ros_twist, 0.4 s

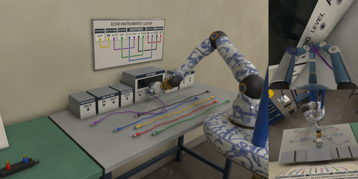R 699 15 918, 84 -2 -54, -54 0 -84, 10, tips 0 -9 144, 15 4 146, -14 5 145. Base. Camera -330 1025 1435, 72 -61 -33, -64 -77 2

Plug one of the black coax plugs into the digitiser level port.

twist: {linear: {x: -0.050, y: 0.000, z: 0.032}, angular: {x: 0.00, y: 0.00, z: 0.05}}
gripper: {position: 0.027}
thumb: {thumb_x: 0.000, thumb_y: -0.029, thumb_z: 0.005}
index: {index_x: 0.014, index_y: 0.013, index_z: 0.002}
middle: {middle_x: -0.012, middle_y: 0.012, middle_z: 0.003}
cmd_vel: {linear: {x: 0.000, y: 0.000}, angular: {z: 0.000}}
